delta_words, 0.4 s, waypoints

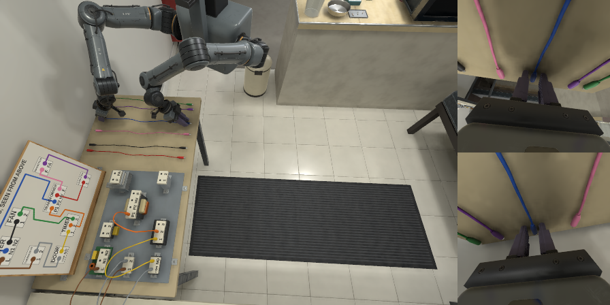R -675 968 685, -52 85 5, -9 0 -100, 24. L -234 968 651, 53 85 -3, 7 0 100, 23. Base. Camera 986, -1 90 44, 100 1 0

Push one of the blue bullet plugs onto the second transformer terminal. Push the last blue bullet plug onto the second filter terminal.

R right 1 down 2 near 1 tipaway 0 close 24 L down 2 tipaway 0 close 23 B500500500
